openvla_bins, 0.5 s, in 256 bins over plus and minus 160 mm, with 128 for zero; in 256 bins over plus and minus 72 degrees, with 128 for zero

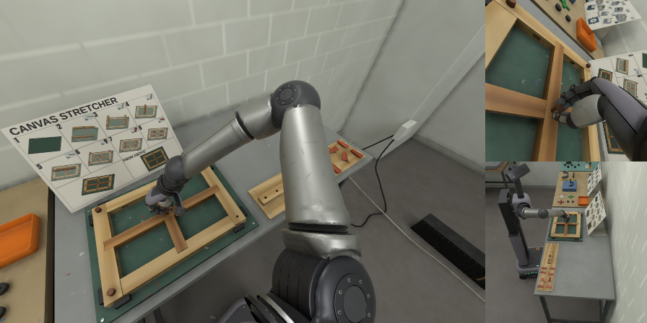R -239 149 586, 4 64 76, -100 7 0, 9, tips 13 27 105, 20 49 105, 5 48 106, -8 36 48. Base. Head -43 48. Camera 587, 0 -67 -74

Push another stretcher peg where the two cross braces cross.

127 133 134 126 129 127 0 128 128 128 128 128 128 128 128 128 128 128 128 128 128 128 128 128
